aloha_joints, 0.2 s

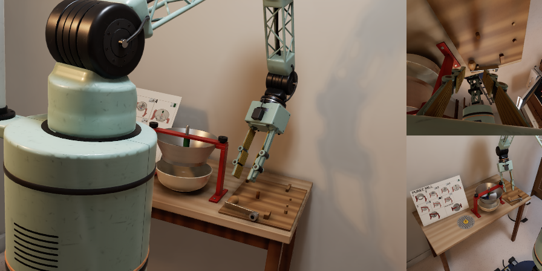R joints 16 61 95 -2 55 14, 639 -188 106, -52 12 -84, -44 -89 15, 55. Torso joints 275. Camera -732 -500 623, 91 31 -28, 35 -93 11
[0.284, 1.072, 1.666, -0.036, 0.968, 0.248, 0.31, 0.275]

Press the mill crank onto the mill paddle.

[0.269, 1.125, 1.622, -0.043, 1.010, 0.071, 0.31, 0.275]
